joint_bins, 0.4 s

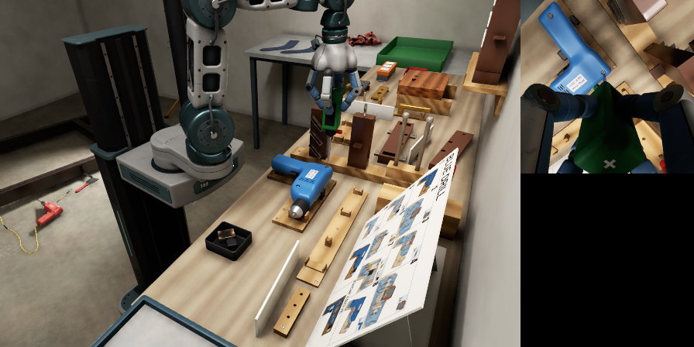R joints 8 -68 0 99 10 79 37, 410 254 262, 5 2 -100, 97 22 5, 34, tips 0 -25 155, 26 0 156, 0 28 156, -28 0 156. Torso joints 575. Base. Camera 803 -538 624, -53 65 -55, 79 61 -3

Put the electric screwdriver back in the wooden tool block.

121 144 137 111 154 135 156 31 128 128 128 128 128 128 128 128 128 128 128 128 128 128 128 128
